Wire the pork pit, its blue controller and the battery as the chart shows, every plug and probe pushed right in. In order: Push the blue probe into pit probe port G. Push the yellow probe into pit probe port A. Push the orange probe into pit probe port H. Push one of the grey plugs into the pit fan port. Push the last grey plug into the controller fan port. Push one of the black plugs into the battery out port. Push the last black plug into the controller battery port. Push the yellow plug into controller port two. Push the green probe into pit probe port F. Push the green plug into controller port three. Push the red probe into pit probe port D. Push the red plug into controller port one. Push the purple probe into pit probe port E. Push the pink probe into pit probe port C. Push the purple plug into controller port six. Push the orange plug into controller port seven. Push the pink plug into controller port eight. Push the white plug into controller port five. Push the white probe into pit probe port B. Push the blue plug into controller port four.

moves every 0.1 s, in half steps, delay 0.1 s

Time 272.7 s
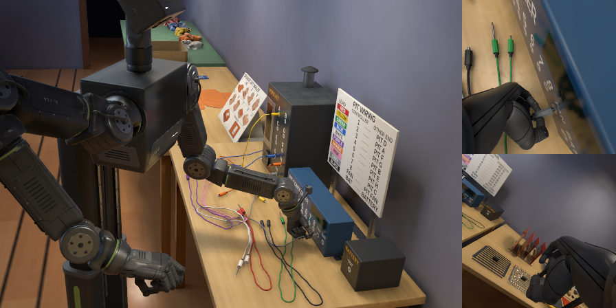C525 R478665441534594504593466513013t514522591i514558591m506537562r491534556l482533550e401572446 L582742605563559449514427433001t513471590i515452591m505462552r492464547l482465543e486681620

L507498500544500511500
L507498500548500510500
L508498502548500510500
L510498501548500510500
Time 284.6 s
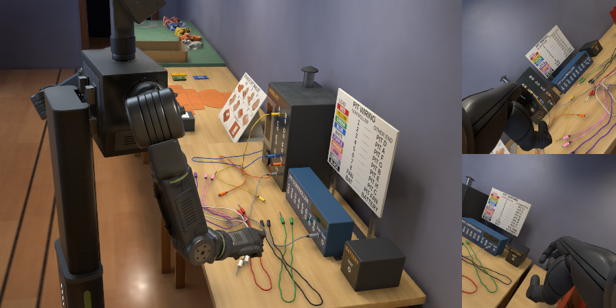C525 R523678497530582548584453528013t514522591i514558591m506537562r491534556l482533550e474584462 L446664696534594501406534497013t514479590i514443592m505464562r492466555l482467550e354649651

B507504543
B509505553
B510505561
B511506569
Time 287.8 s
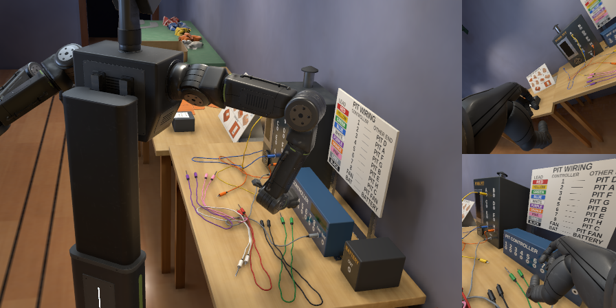C525 R553713609491578561588477542013t514522591i514558591m506537562r491534556l482533550e557618564 L363664698524594523432534435013t514479590i514443592m505464562r492466555l482467550e326649604

R479608574482556525500
R480602568481558523500
R481596558480556521500
R483578541483546518500
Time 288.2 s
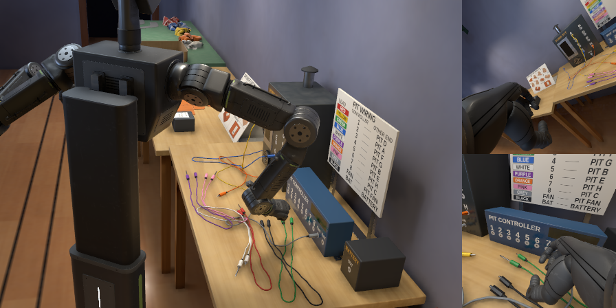C525 R551731621498583556599493514013t514522591i514558591m506537562r491534556l482533550e556634578 L363664698524594523432534435013t514479590i514443592m505464562r492466555l482467550e326649603

R485556525486534511500
R491532512491520505500
hold
R498504501
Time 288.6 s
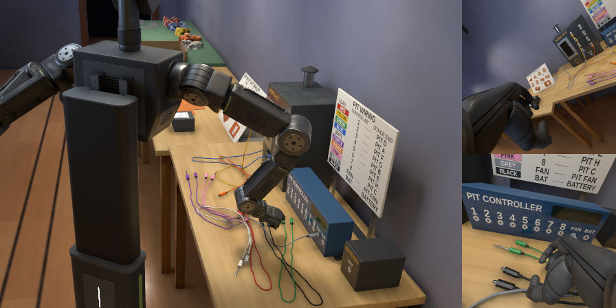C525 R549740625502586550600500496013t514522591i514558591m506537562r491534556l482533550e554640584 L363665698524594523432534435013t514479590i514443592m505464562r492466555l482467550e326649604

hold
hold
hold
R501504518496500500500
R501510537489498502500
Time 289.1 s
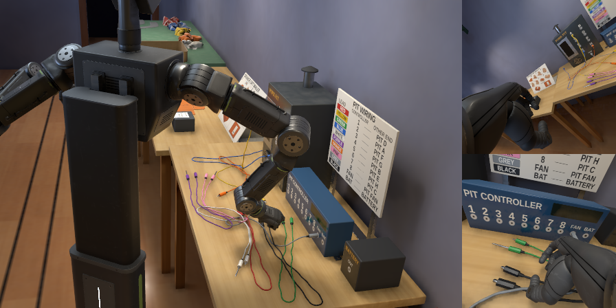C525 R549741625503587550600500495013t514522591i514558591m506537562r491534556l482533550e554640585 L363665698524594523432534435013t514479590i514443592m505464562r492466555l482467550e326649603

R502518564482498501500e498506567
R503524585476498503500e496500613
R504526598473496502500e487494648
R507526596474496499500e477488654
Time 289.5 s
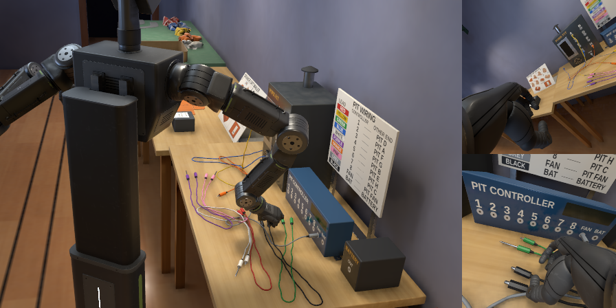C525 R549744635501591541600501496013t514522591i514558591m506537562r491534556l482533550e553641599 L363664698524594524432534435013t514479590i514443592m505464562r492466555l482467550e326649604

R509524572480498498500e472494620
R506524545487500498500e474504577
R502524515e481512537
R500520496500500500500
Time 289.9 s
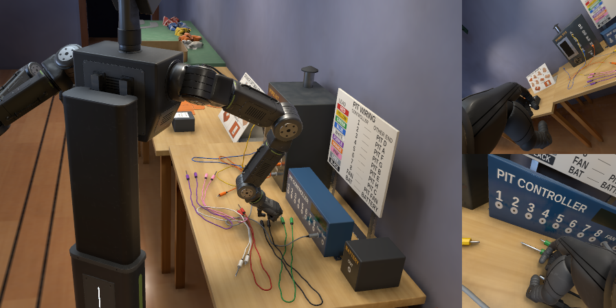C525 R550749647500595532600500498013t514522591i514558591m506537562r491534556l482533550e549641615 L363665699524594523432534435013t514479590i514443592m505464562r492466555l482467550e326649604

R500514481
R500506472504500500500
R499502468507500500500
R498500466510500501500
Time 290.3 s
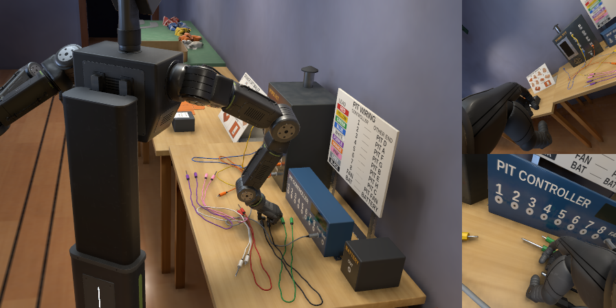C525 R550751644501595533600500498013t514522591i514558591m506537562r491534556l482533550e549642614 L363665698524594523432534435013t514479590i514443592m505464562r492466555l482467550e326649604

R497500464518500499500e506512459
R498500462523500500500e506518447
R498500466528500500500e503520444
R500500472525500499500e501518452
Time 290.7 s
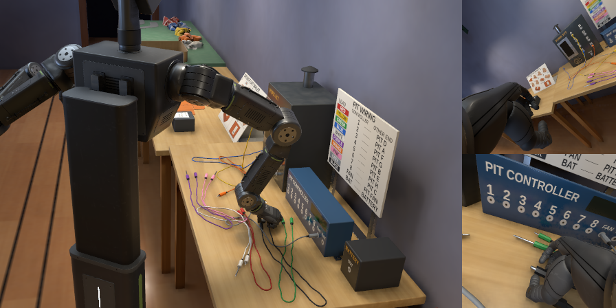C525 R549751639501591542600500498013t514521591i514558591m506537562r491534556l482533550e550645606 L363665698524594523432534435013t514479590i514443592m505464562r492466555l482467550e326649604

R499500482m499499501
hold
hold
hold
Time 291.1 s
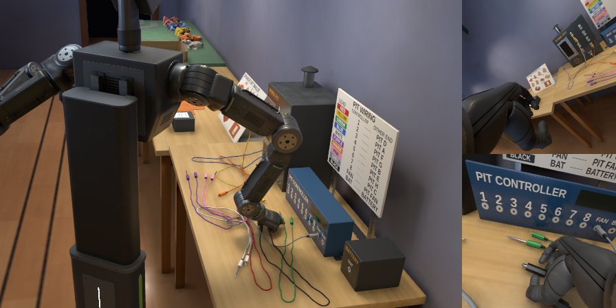C525 R549751637501587549600500498013t514521591i514558591m505536563r491534556l482533550e550646603 L363665698524594523432534435013t514479590i514443592m505464562r492466555l482467550e326649604

hold
Rt499499499
hold
hold
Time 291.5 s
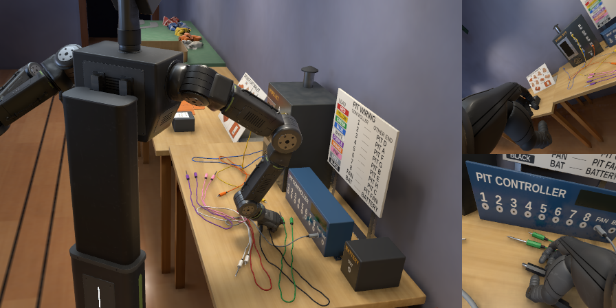C525 R549751637501587550600500498013t514521590i514558591m505536563r491534556l482533550e550646603 L363665698524594523432534435013t514479590i514443592m505464562r492466555l482467550e326649604

R498500497500498500500e501502490
R497502495502496499500t500500501e500504484
R499504494502494499500e499506479
R499502494
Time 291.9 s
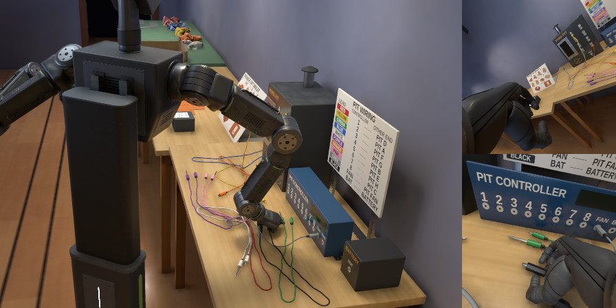C525 R549751636501587550600500499014t514521590i514558591m505536563r491534556l482533550e550647601 L363665698524594523432534435013t514479590i514443592m505464562r492466555l482467550e326649604

Rt500501500m501501500
hold
hold
hold
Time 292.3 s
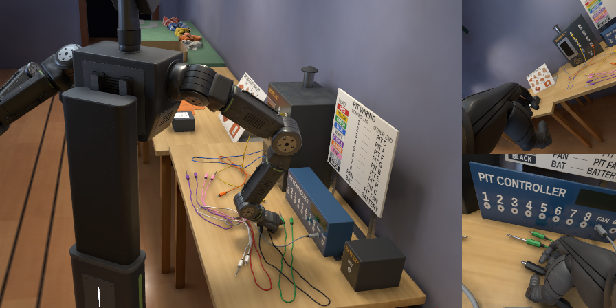C525 R549751636500587550600500500013t515521590i514558591m506537563r491534556l482533550e550647600 L363665698524594523432534435013t514479590i514443592m505464562r492466555l482467550e326649604

R500502500
R500504500
hold
hold
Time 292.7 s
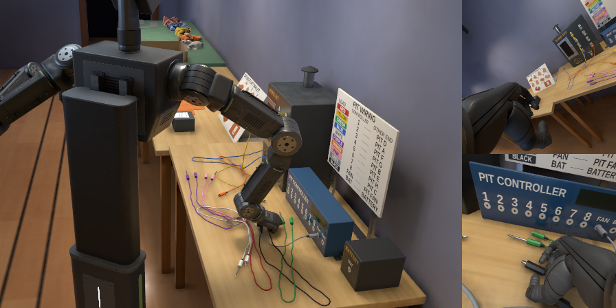C525 R549751636500587550600500500013t515521590i514558591m506537563r491534556l482533550e550647600 L363665698524594523432534435013t514479590i514443592m505464562r492466555l482467550e326649604

hold
R502502499t500502500i500498500
R502500499t500504500i500495500
hold
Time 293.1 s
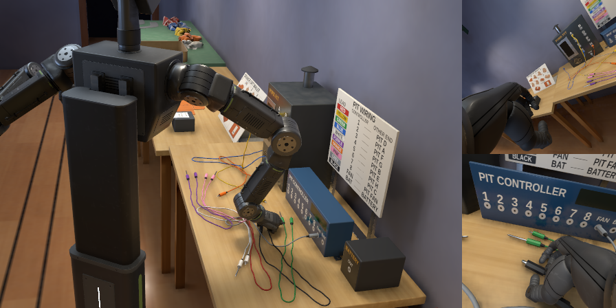C525 R549751636500587550600500500012t515522590i515557591m506537563r491534556l482533550e550647600 L363665698524594523432534435013t514479590i514443592m505464562r492466555l482467550e326649604

Rt499503500i500496500
Rt499502500i500496500
Rt500502500i501496500
Rt500503500i501495500
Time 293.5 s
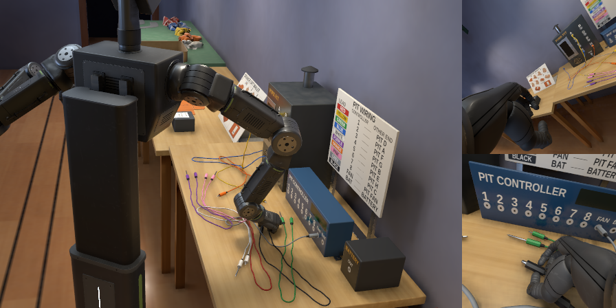C525 R549751636500587550600500500006t515526590i515551591m506537563r491534556l482533550e550647600 L363665698524594523432534435013t514479590i514443592m505464562r492466555l482467550e326649604

Rt500498500i501495500
Rt500500499i500499500
Rt500504499i500497498m500500498r500500499l501500499
Rt500507498i500496497m500500497r500500497l501500498
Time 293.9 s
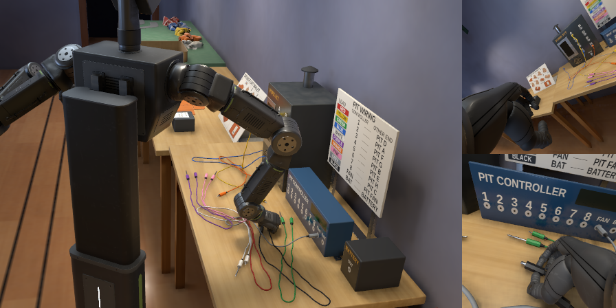C525 R549751636500587550600500500005t515525590i516548592m506537563r491534556l482533550e550647600 L363665698524594523432534435013t514479590i514443592m505464562r492466555l482467550e326649604

hold
Ri501495498m500500497l501500498
Rt500504499i501497499r500500498l500500498
Rt500502499m500500497r500500498l500500498
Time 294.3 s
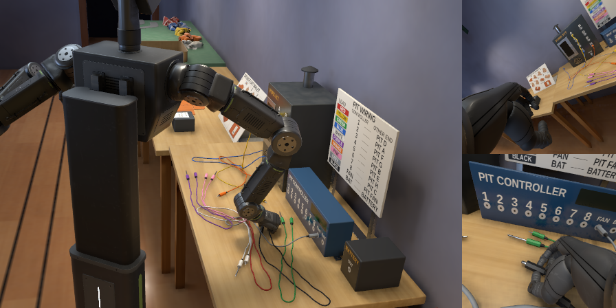C525 R549751636500587550600500500003t515527590i515548591m506537559r492534553l483533547e550647600 L363665698524594523432534435013t514479590i514443592m505464562r492466555l482467550e326649604

Rt500503499i500497499r500500498
R500496500501500502500t500505498i500495497r500501498l500501499
R498488501502504503500t500508497i501492496m500500498l500501499
R499474503506508506500t501508497m500500498r500501498l500501499
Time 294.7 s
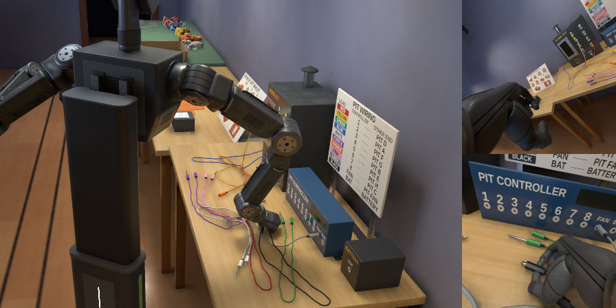C525 R549751636500586550600500500003t515527590i515548591m506537556r492534550l482534545e550647600 L363665698524594523432534435013t514479590i514443592m505464562r492466555l482467550e326649604

R499458503508516509500t501508497m500500498l500501498
R502446499511522514500m500501498r500501498
R503436493512526521500
R508430479515530524500t501510496i502491495
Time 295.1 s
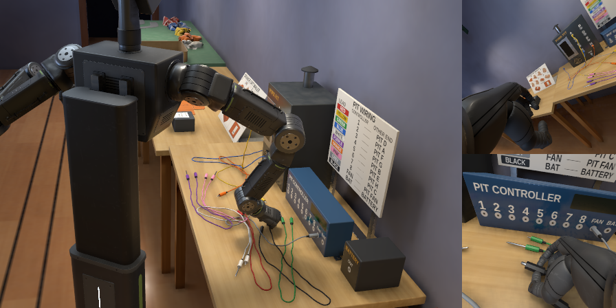C525 R549744636500584554599506491003t514527590i515548592m506538554r492535548l482535543e554641596 L363665698524594523432534435013t514479590i514443592m505464562r492466555l482467550e326649604

R514426461516536526500t501511495i502489494r500501499
R526430435515540524500t502513494i503488493
R536436413510542520500t503514493i502487492
R546450395503540512500t503516491i502486490
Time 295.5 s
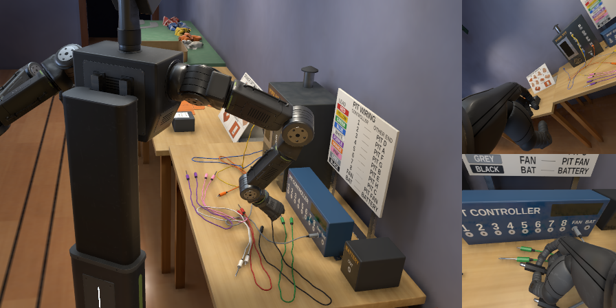C525 R552733630500580560594521472002t514528590i515547591m506538553r492536547l482535543e558630583 L363665698524594523432534435013t514479590i514443592m505464562r492466555l482467550e326649604

R551464384498538504500i503485490
R556476380493534500500
R559486378490532495500t503514493i503487492m500500499
R561494377488532496500t502509496i501491495l500500499
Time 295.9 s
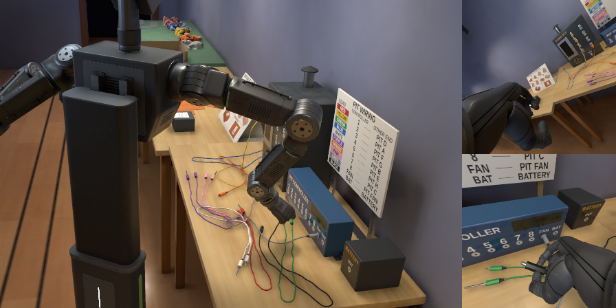C525 R561727611510581558585523453002t514528590i516547591m506538553r492536547l482535543e558621571 L363665698524594523432534435013t514479590i514443592m505464562r492466555l482467550e326649604

R561498377488532496500t502507497i501493496
R561502377486532497500
R562504378487534498500t501509496
R563508380487536501500
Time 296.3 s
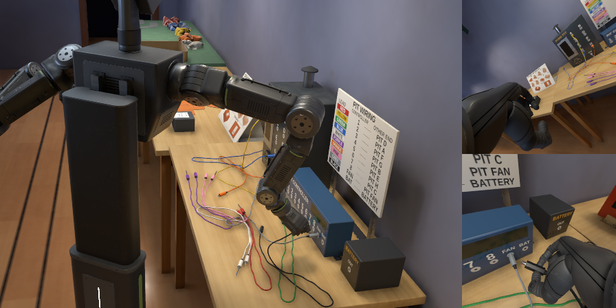C525 R571727590522584550576518437003t515527590i515548592m506538552r492536547l482535542e557617565 L363664698524594523432534435013t514479590i514443592m505464562r492466555l482467550e326649604

R564514382489542505500t501510495i502490494
R564522386490546506500t501512494i502489493
R563534396493554504500t502513493i503487492
R560546414495558499500t502515493i502486491
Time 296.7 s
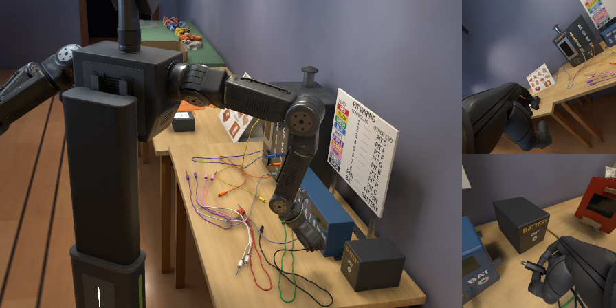C525 R582729571530587539558515420002t515528590i517547591m506538552r492536547l482535542e557617564 L363664698524594523432534435013t514479590i514443592m505464562r492466555l482467550e326649604

R552560440497562495500t503516492i502485490
R541560463498556492500
R527550486498544492500
R514532496499530494500
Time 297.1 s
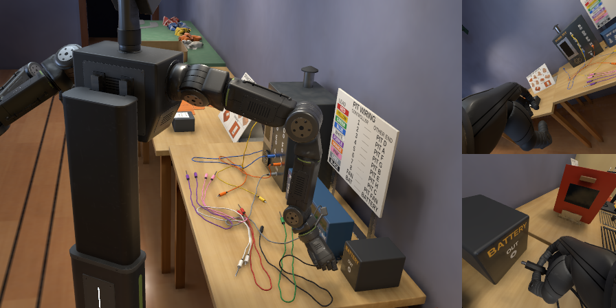C525 R592738560543587526530513406002t515528590i515547591m506538552r492536547l482535542e557627572 L363664698524594523432534435013t514479590i514443592m505464562r492466555l482467550e326649604

hold
R501506502t502514493i503487492
R498502501t501509496i502491495
Rt500507497i501493496
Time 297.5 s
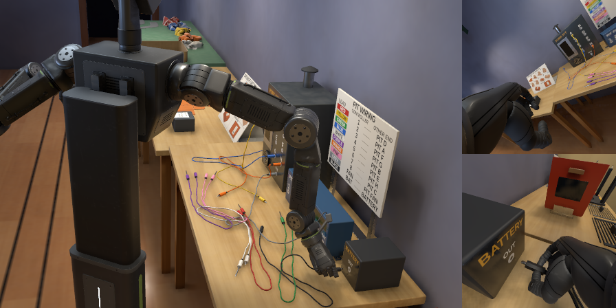C525 R593741560547586521521513403002t515528590i515547591m506538552r492536547l482535542e557629574 L363665698524594523432534435013t514479590i514443592m505464562r492466555l482467550e326649604

hold
Rt501507497
hold
hold
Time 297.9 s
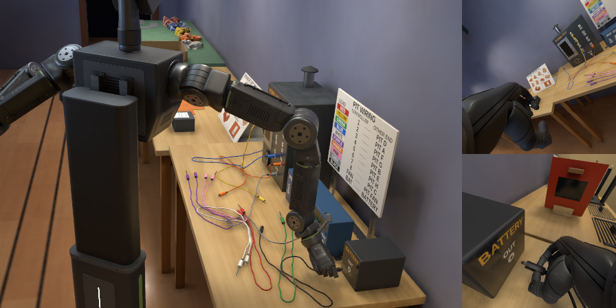C525 R593742560547586521521512403003t515528590i515548591m506538552r492536547l482535542e557630574 L363664698524594523432534435013t514479590i514443592m505464562r492466555l482467550e326649604

R498498501
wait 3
R505500501
R513500502499498503500
R520502502
